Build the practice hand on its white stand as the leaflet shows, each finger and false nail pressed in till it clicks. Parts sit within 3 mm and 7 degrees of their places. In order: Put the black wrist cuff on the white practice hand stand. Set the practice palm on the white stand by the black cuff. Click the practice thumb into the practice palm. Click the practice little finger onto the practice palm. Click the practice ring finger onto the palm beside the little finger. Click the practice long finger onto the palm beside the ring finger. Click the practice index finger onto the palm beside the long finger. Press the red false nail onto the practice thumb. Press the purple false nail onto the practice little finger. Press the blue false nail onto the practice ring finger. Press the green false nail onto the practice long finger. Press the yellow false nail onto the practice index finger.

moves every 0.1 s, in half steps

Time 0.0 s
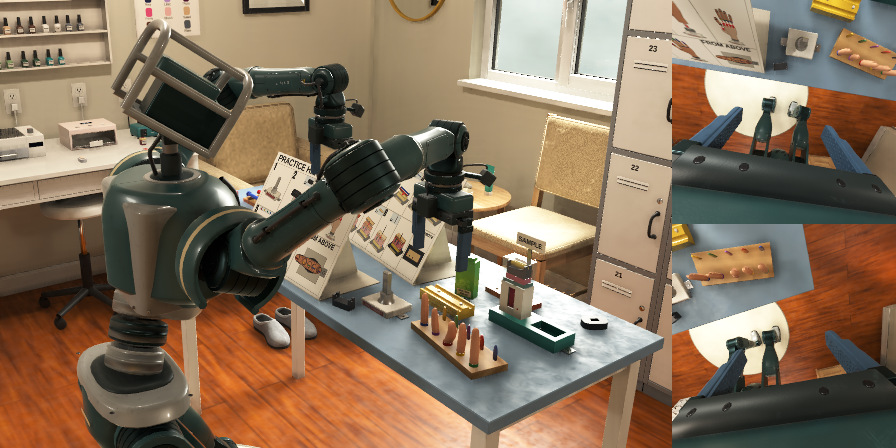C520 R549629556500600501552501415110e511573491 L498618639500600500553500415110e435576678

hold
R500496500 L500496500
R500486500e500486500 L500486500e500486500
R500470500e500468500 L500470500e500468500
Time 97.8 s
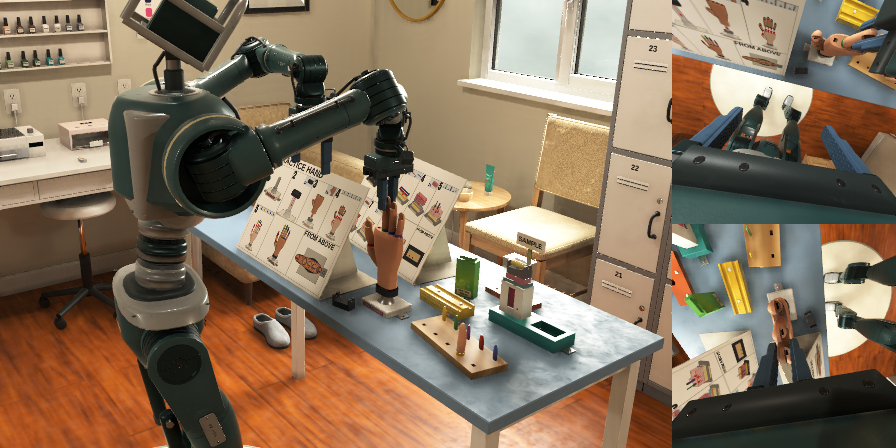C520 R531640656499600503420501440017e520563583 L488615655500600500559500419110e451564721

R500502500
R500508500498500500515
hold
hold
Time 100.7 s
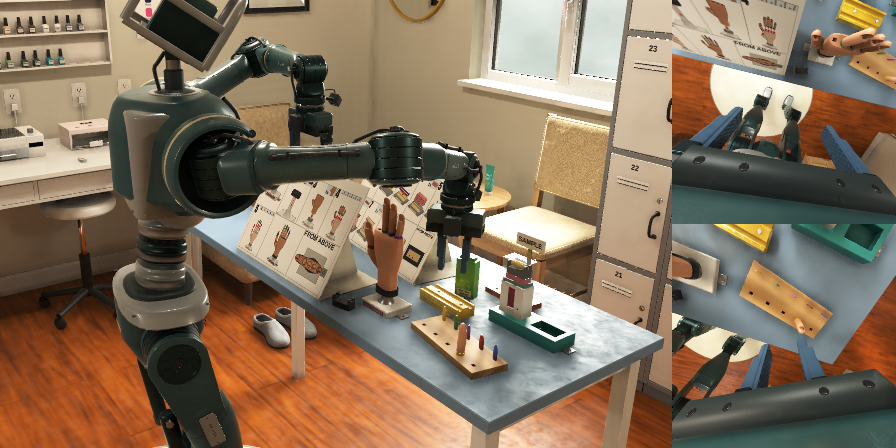C520 R563656600500600498596500471036e526580539 L487615655500600500559500419110e451564721

R529550451500438498500e496526477
R524554462502438500500e499520490
R515558475500440500500e500526496
R505554488500446500500e502526502
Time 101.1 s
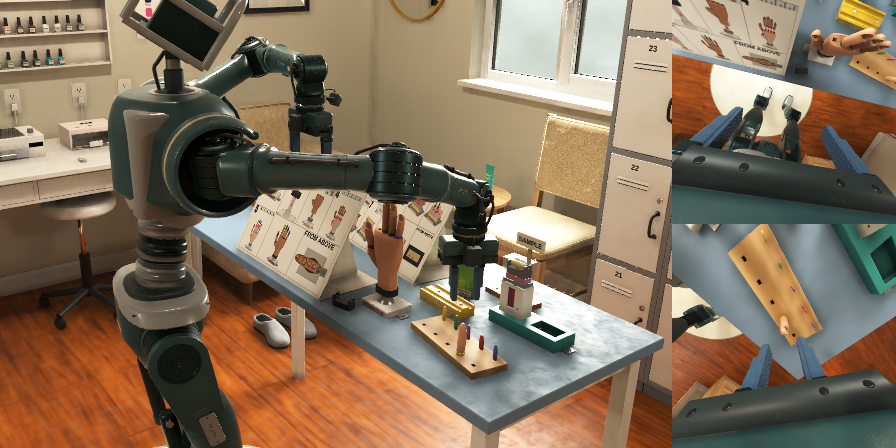C520 R568668591501600499599499516036e525586536 L487615655500600500559500419110e451564721

R502546498500456500500
R500536502500468500500
R500526500500478500500
R500512500500488498500
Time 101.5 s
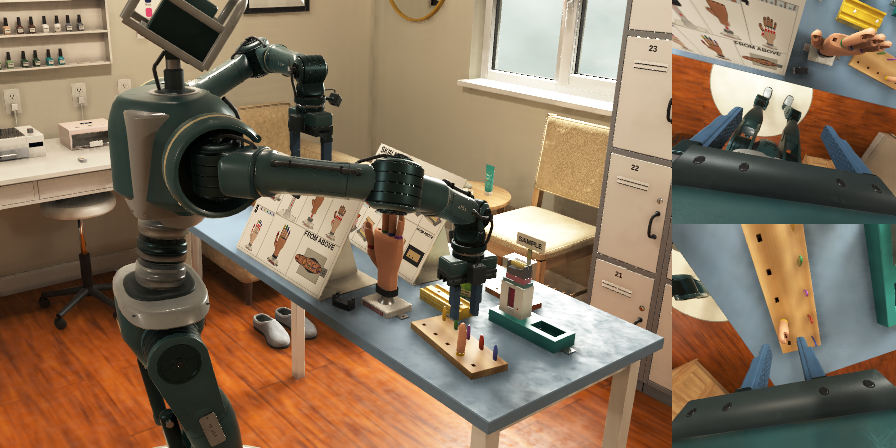C520 R569676591501600499591499541036e526590537 L487616655500600500559500419110e451564721

hold
R500498500500500500500
hold
hold
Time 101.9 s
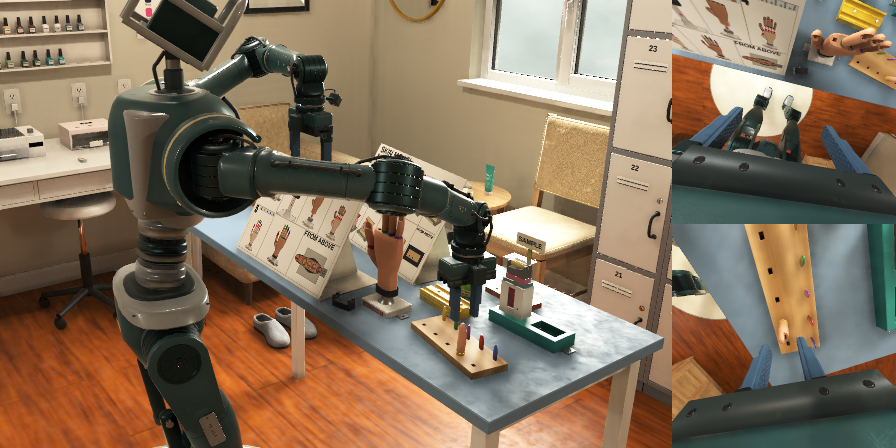C520 R569676591502600499590499543036e526590537 L487615655500600500559500419110e451564721

R500526502502500500500
R500548504
R500548502502500502500
R500534502
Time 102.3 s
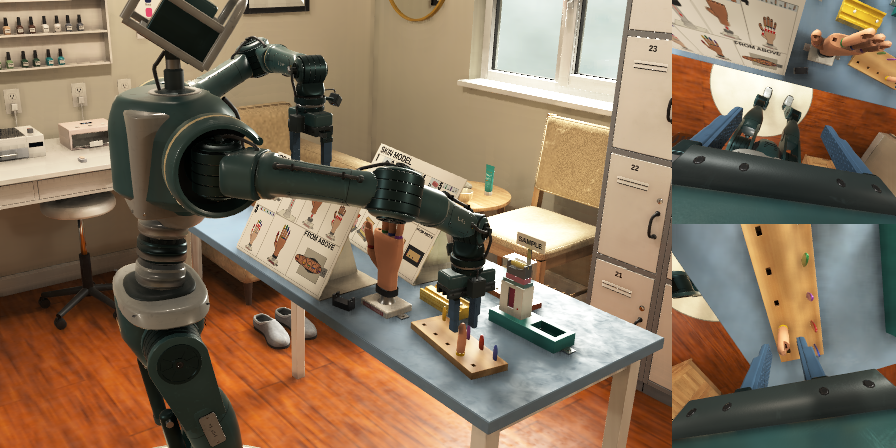C520 R569684591501600500590499543036e526595539 L488616655500600500559500419110e451564721

R500522500
R500514500
R500506500
hold
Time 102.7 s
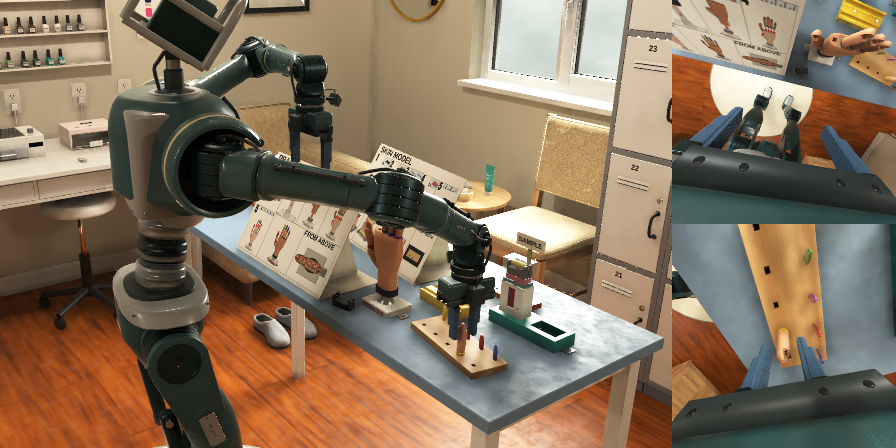C520 R569687592501600500590499543036e526597540 L487615655500600500559500419110e451564721

hold
R500500500500500500464
hold
hold
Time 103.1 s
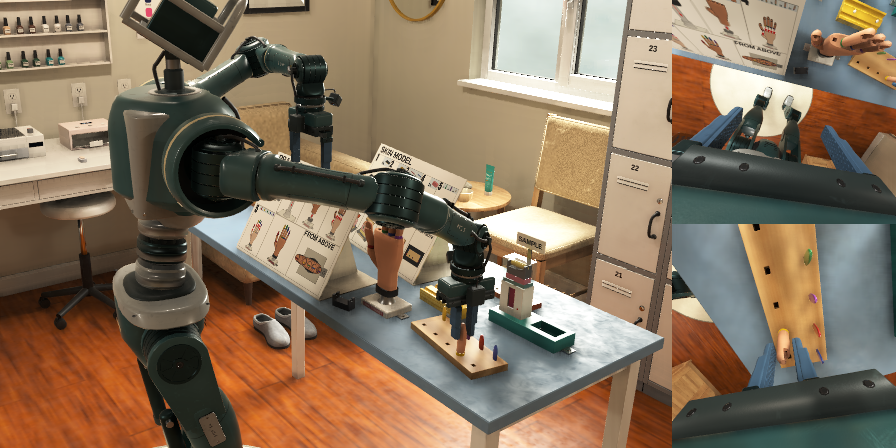C520 R569687592501600500590499543020e526597540 L487615655500600500559500419110e451564721

hold
hold
hold
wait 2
R500478500500508498500
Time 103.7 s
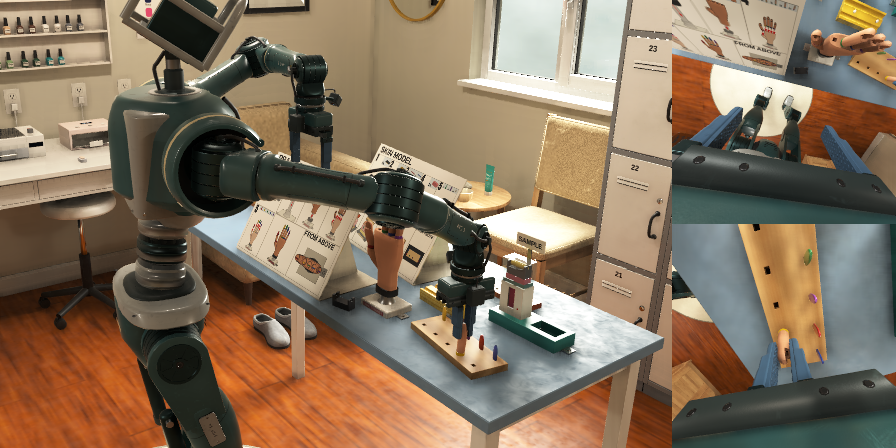C520 R568687592501600500591499542016e526597540 L487616655500600500559500419110e451564721

R500454500500516498500
R500432500500532500500e499458486
R500422498498546502500
R500412500498556502500
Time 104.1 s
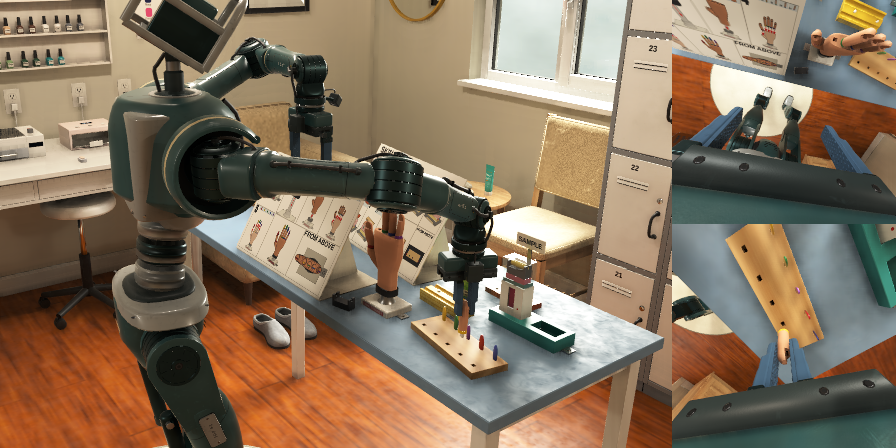C520 R569672591501600499599499516016e526589536 L487615655500600500559500419110e451564721

R500410500500560500500
R498412500500562500500
R498412504500562502500e494456495
R488418519498562502500
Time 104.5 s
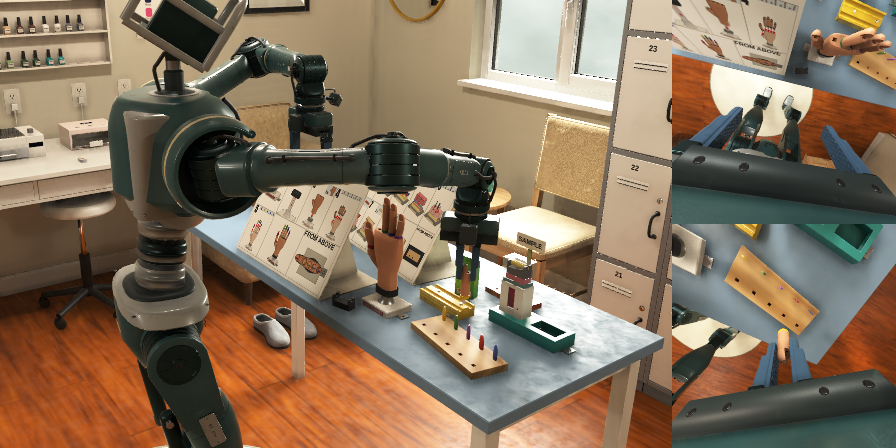C520 R568652592500600500595499470016e524580533 L488615654500600500559500419110e451564721

R478426538498562500500
R468436555500562500500
R461440566500564500500
R459440570500564500500e504464543
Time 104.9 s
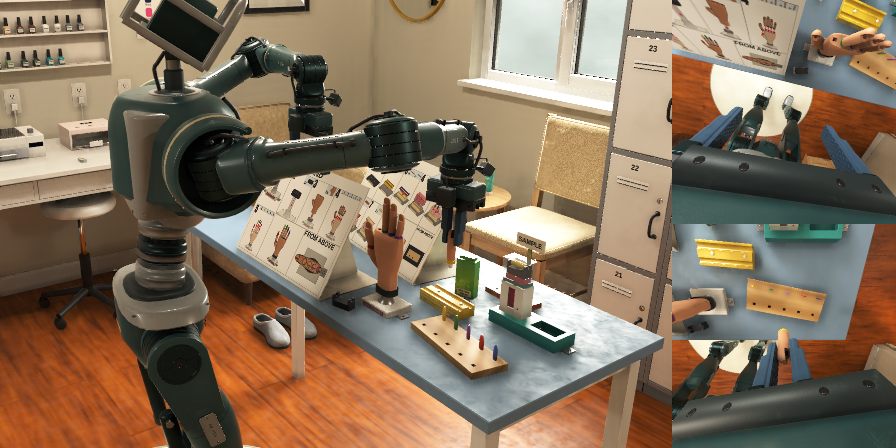C520 R561638604500600499572499430016e524573538 L487616654500600500559500419110e451564721

R459440570500562500500e501460546
R459440570500562500500e499460548
R459442570500564500500e495458550
R459442570500564500500
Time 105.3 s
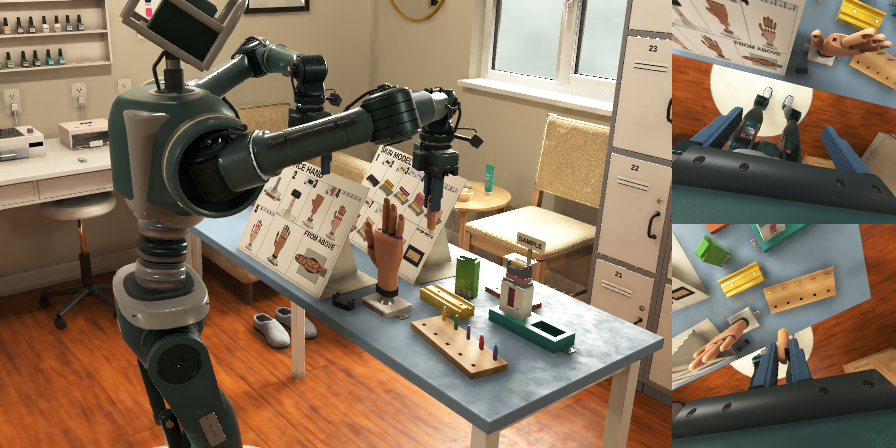C520 R551625620500600500532500405016e524564549 L487616655500600500559500419110e451564721

R459442570502562500500
R461442570502562500500
R461450570500562500500
R458466572500562500500e483468563
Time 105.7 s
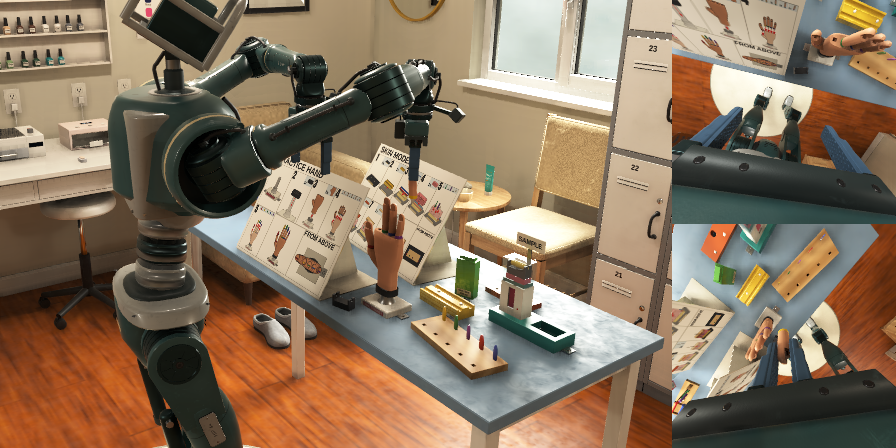C520 R542614635499600500486500401016e521557561 L487615655500600500559500419110e451564721

R458482572502564500500e482472560
R459492570502564500500e482480560
R461498570500562498500e479486562
R461500570500562498500e477488564
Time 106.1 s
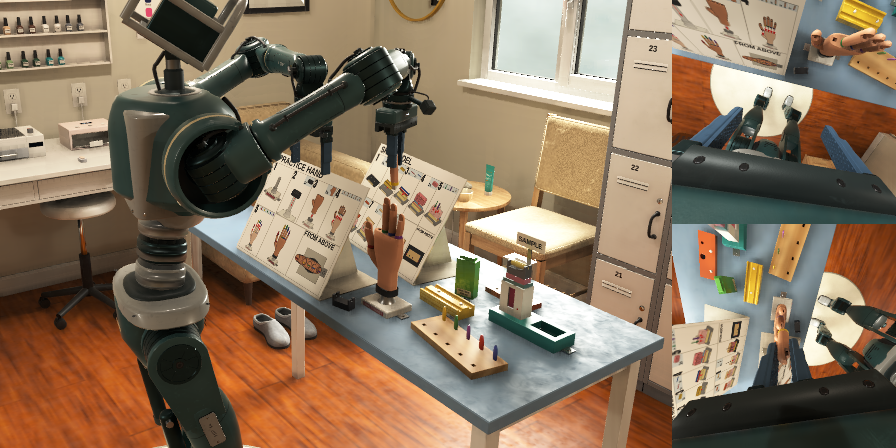C520 R533612651500600501443501418016e517552574 L487616654500600500559500419110e451564721

R461508568502560498500e478494560
R468544553502548498500e489508549
R480582536500534500500e500526538
R490596517e510536523
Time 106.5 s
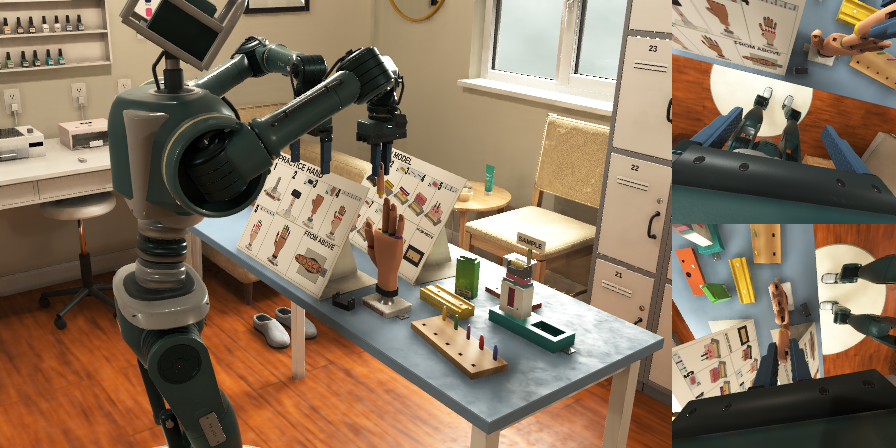C520 R527624661500600502420501440016e514553586 L487615655500600500559500419110e451564721

R497588506502504500500e513534511
R500566500
R500544498
R500524498
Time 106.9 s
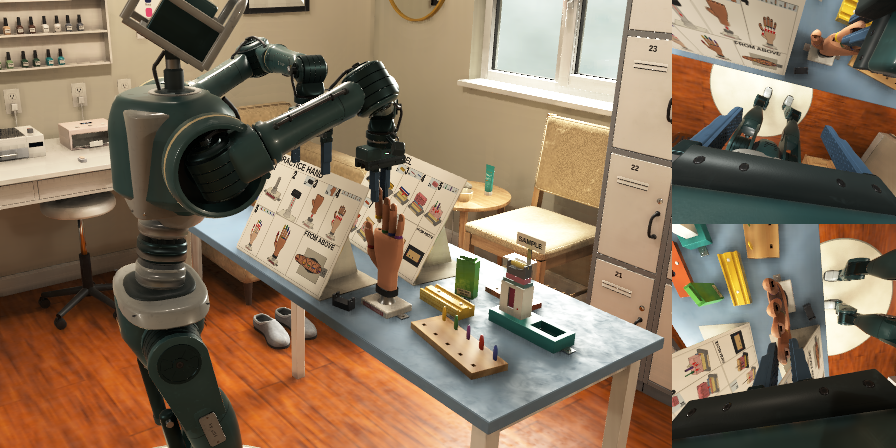C520 R527637661500600502420502440016e517560588 L487615655500600500559500419110e451564721

hold
hold
hold
R502504500496502502500
R504510498494502503500
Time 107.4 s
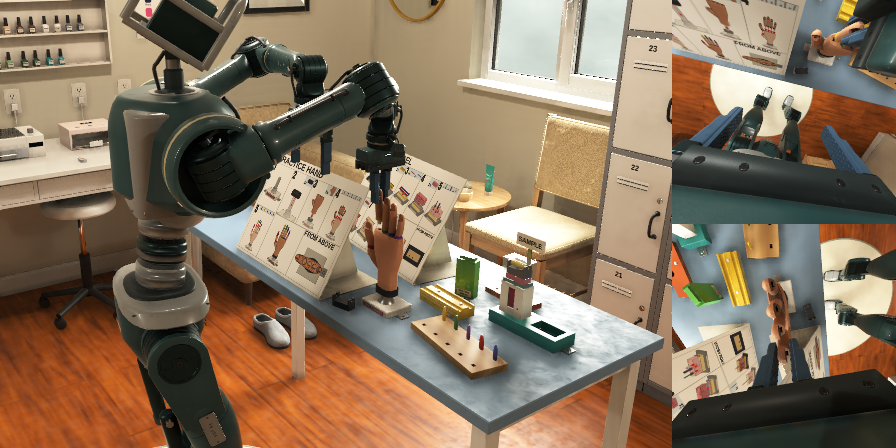C520 R527637661500600502419501441016e517561588 L487615654500600500559500419110e451564721

R502512500
R500510500
R500510500
R500512500
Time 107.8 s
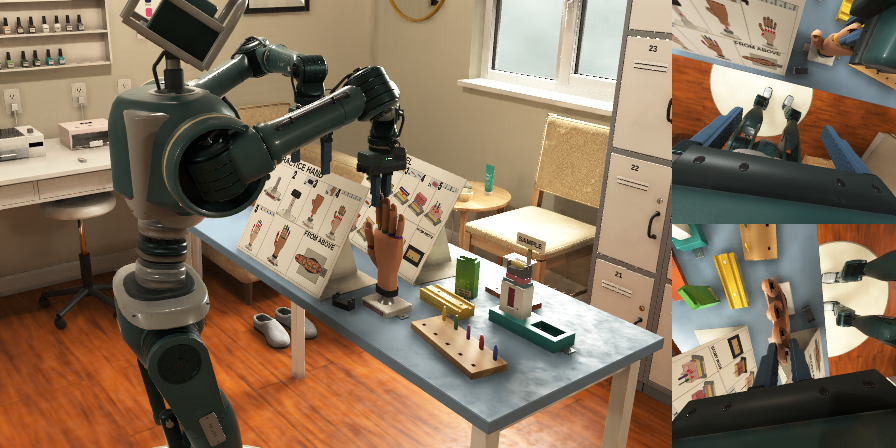C520 R527640661499600500419499441016e517562590 L487615655500600500559500419110e451564721

R500512500
R500512500
hold
hold
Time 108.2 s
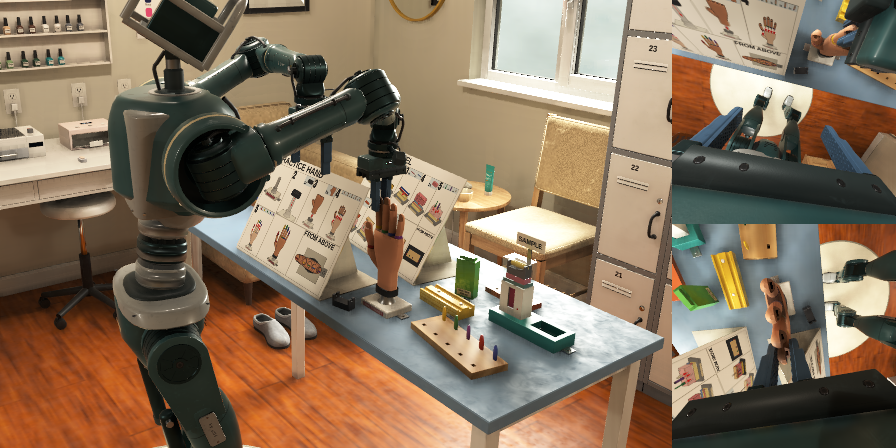C520 R527642661499600500419499441016e517564590 L487615655500600500559500419110e451564721

hold
R500508500
R500516500
R500518500
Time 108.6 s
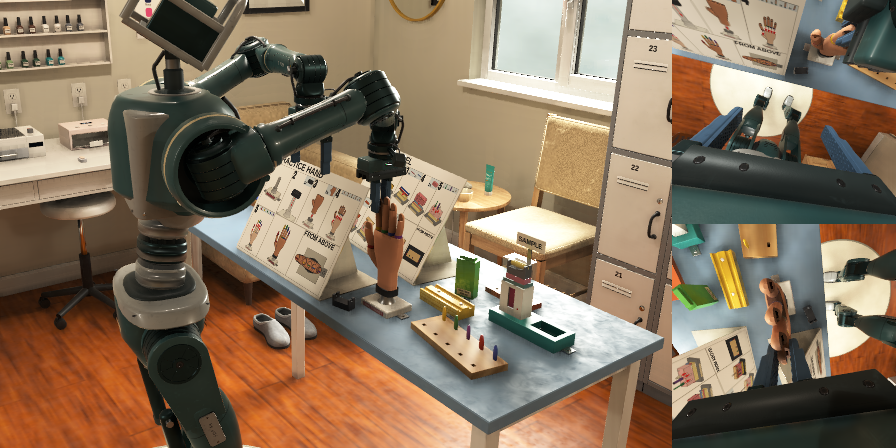C520 R527643661499600500419499441016e518564590 L487615655500600500559500419110e451564721

R500520498
R502522496
R502522496
hold
R500520496
R500512496
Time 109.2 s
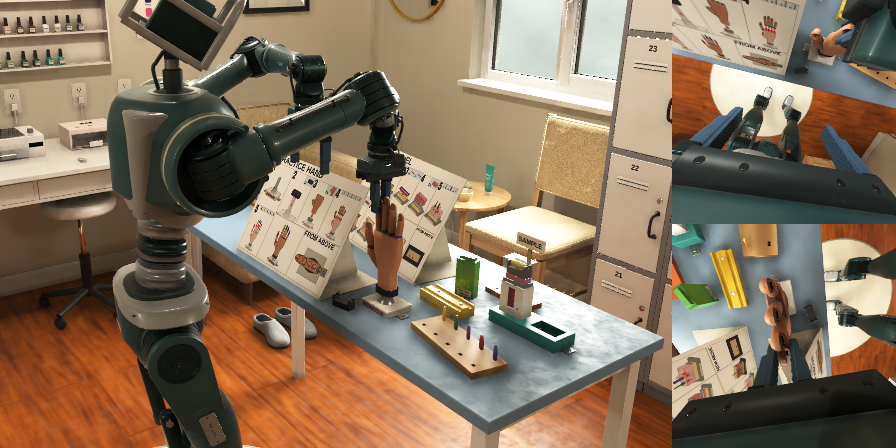C520 R527643662499600501419500441016e518565590 L487615654500600500559500419110e451564721

R500504496
R500498496
R500494496
R500490498
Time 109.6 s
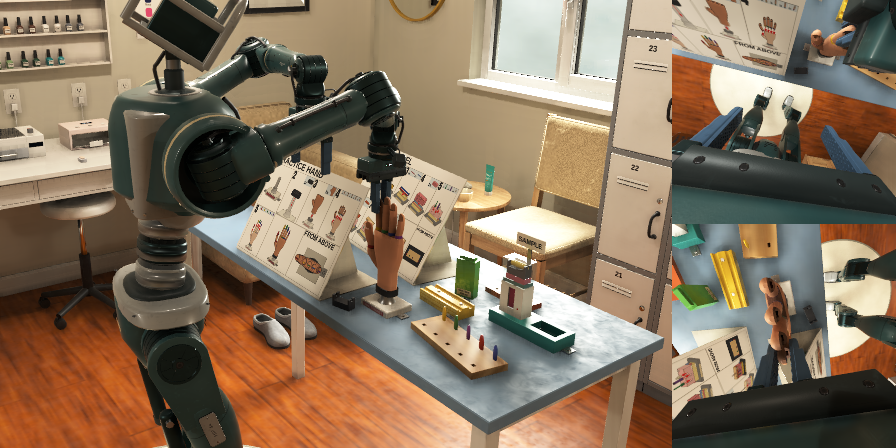C520 R528643661499600500419499441016e518564590 L488616655500600500559500419110e451564721

R500490500
R500492500
hold
hold
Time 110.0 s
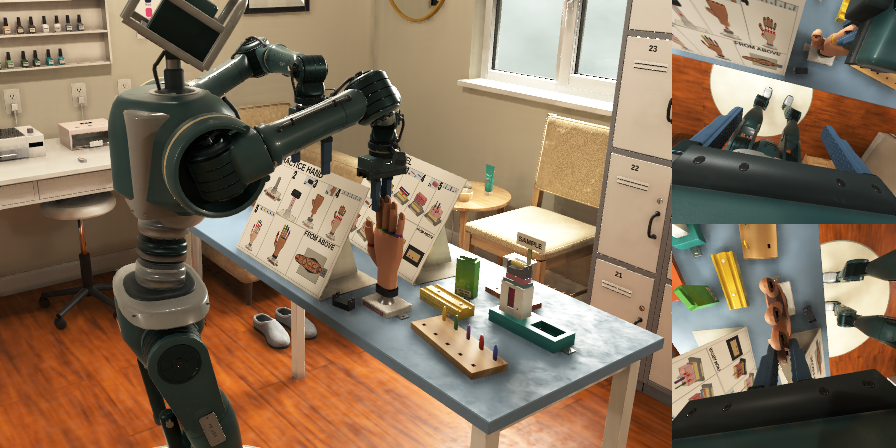C520 R528642661499600500419499441016e518564590 L488615655500600500559500419110e451564721

hold
R498502500
R498506500500500500516e497498506
R500506500
hold
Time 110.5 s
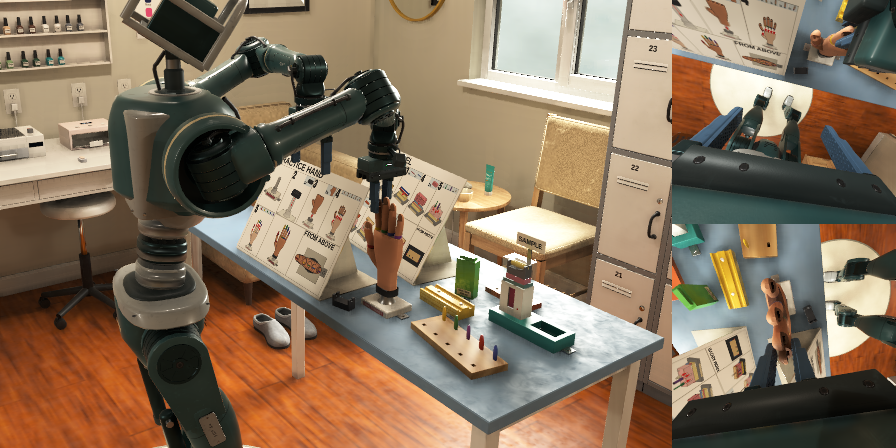C520 R528643661499600501419499441026e517564590 L487615655500600500559500419110e451564721

hold
R500498498
R500480498
R500454498500498500488
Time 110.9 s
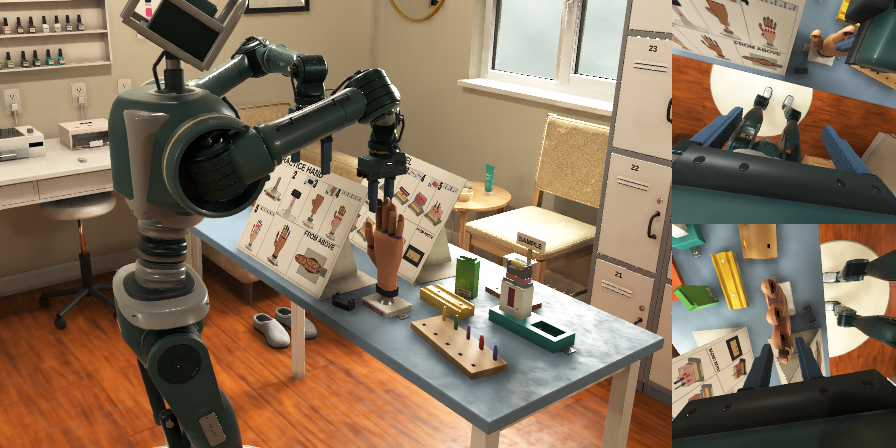C520 R528641661499600500419499441032e517563590 L488616655500600500559500419110e451564721

R507430491500490500500
R516418480500478500500
R530444463500460502500e504478462
R541480450498444502500
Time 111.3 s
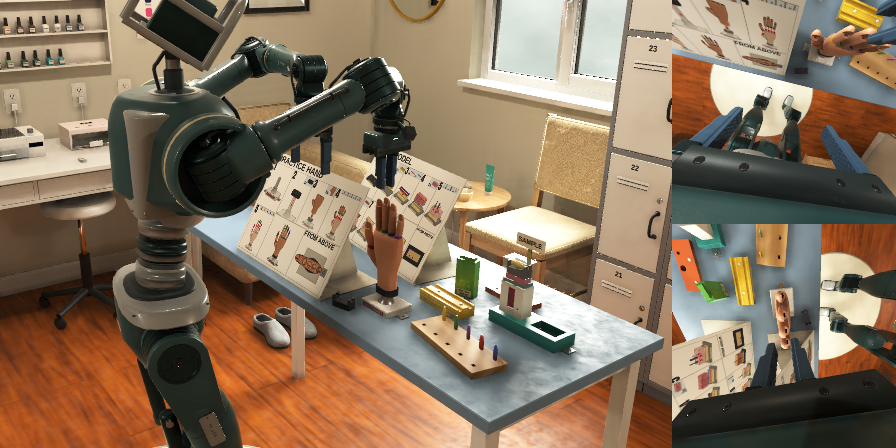C520 R530628658499600500427500432020e517557584 L487615655500600500559500419110e451564721

R548500443498436500500
R548502443500436500500
R546500440500436502500
R546502442500436502500e515514451
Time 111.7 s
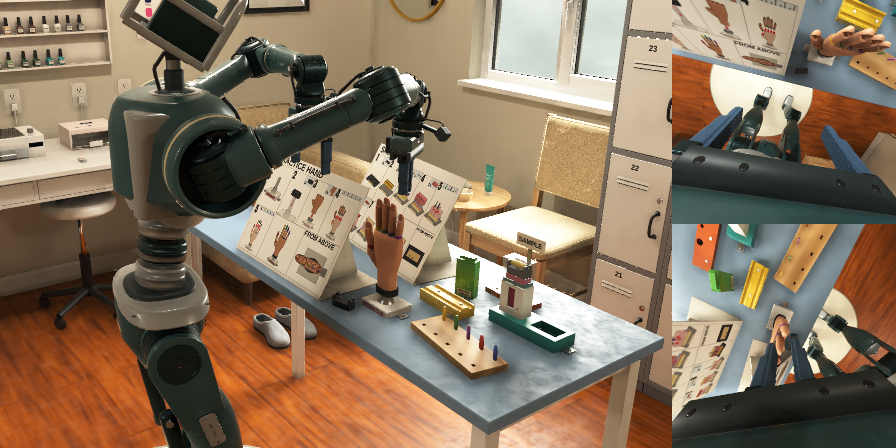C520 R542627644499600499471499404020e522560572 L487615655500600500559500419110e451564721

R548510443500436500500e513514453
R548522443500436500500e513520455
R548536443500436500500e512526457
R546548442500436500500
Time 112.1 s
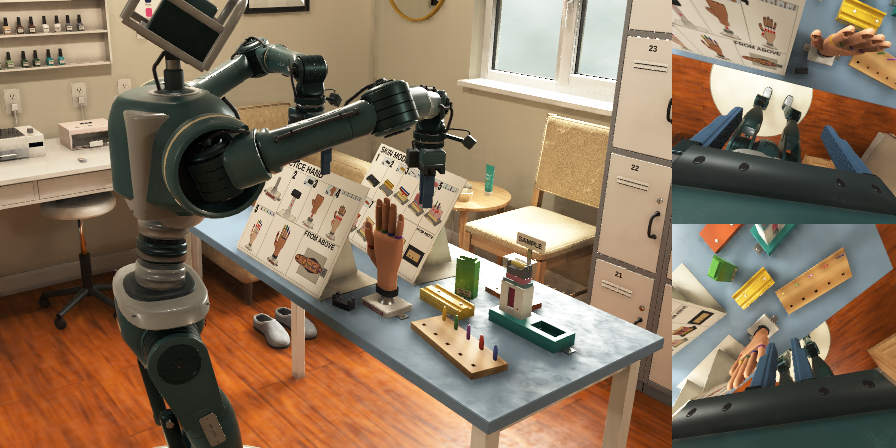C520 R552631631500600499519499402020e525565562 L487616655500600500559500419110e451564721

R546554442500436500500
R548556443500436500500
R548556443500436500500
R546556442500436500500e505532470
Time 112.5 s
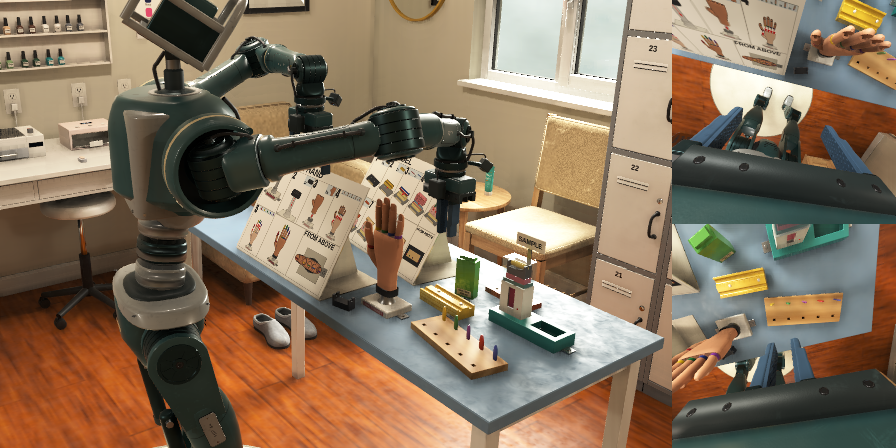C520 R562643619501600499562499421020e527573554 L487615655500600500559500419110e451564721

R548554443500436500500
R548554445500436500500
R548556443500436500500
R546556444500436500500
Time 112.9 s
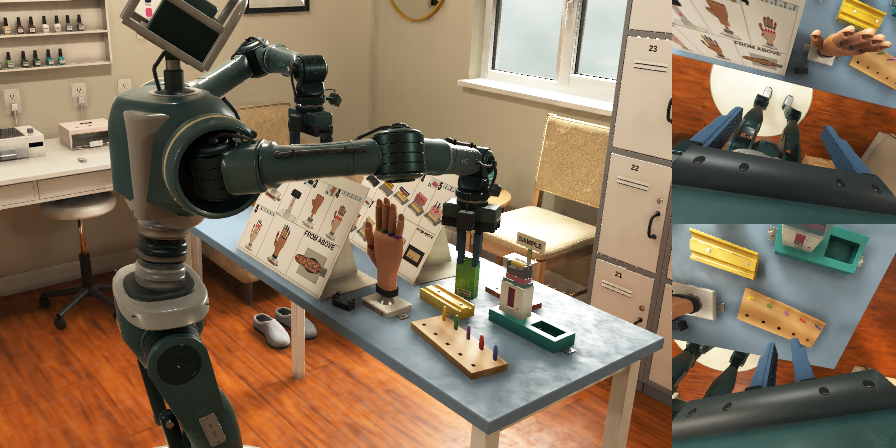C520 R573655606501600499591499459020e528581549 L487615655500600500559500419110e451564721

R541558452500436500500e501532492
R532562461500436500500
R518570478500436500500
R509574491500438500500
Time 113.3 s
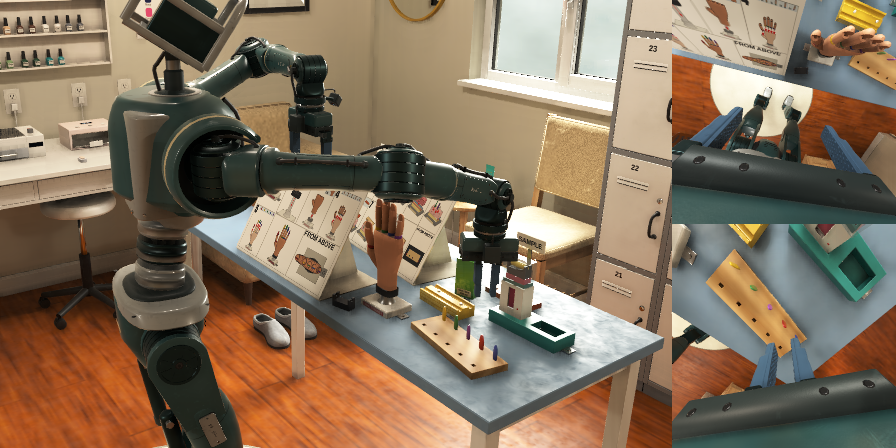C520 R580669598501600499600499505020e528590548 L487615655500600500559500419110e451564721

R502572498502446500500
R500564500500454500500
R500554500500466500500
R500542502500480500500
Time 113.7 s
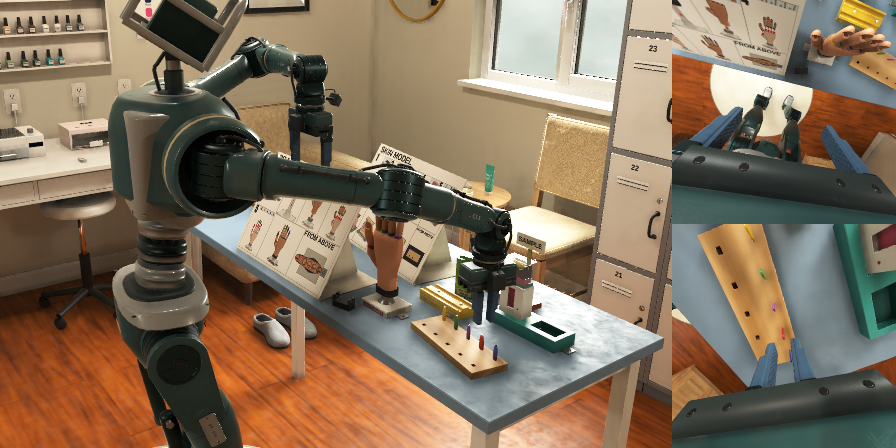C520 R580683598501600500592499539020e528599551 L487615655500600500559500419110e451564721

R500524502500490500500
hold
hold
hold
hold
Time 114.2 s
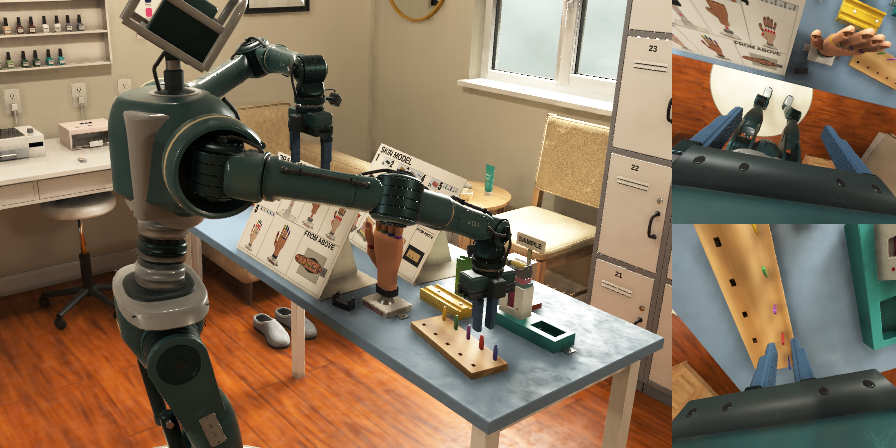C520 R580686598501600500590499543020e528601552 L487615655500600500559500419110e451564721

R500508498500500498500e498496498
R498516496e498502498
R498524498502500498500e498508500
R500528498
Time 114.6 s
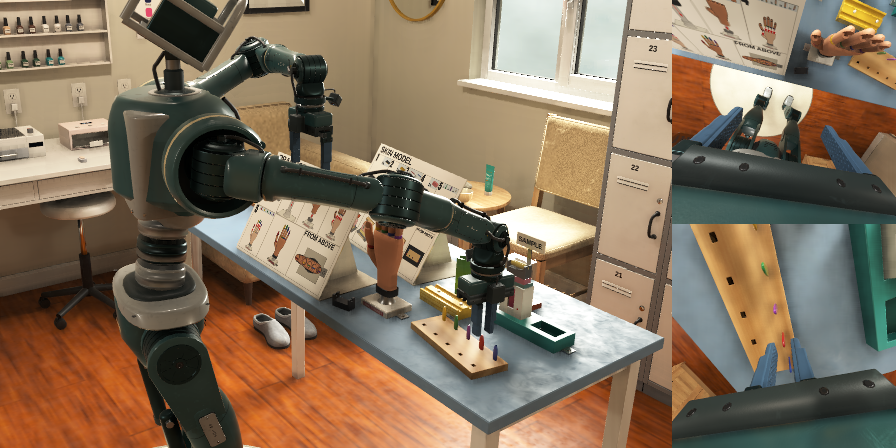C520 R580689597502600500590498543020e528601552 L487615655500600500559500419110e451564721

R500522500
R500514500
hold
R500502502
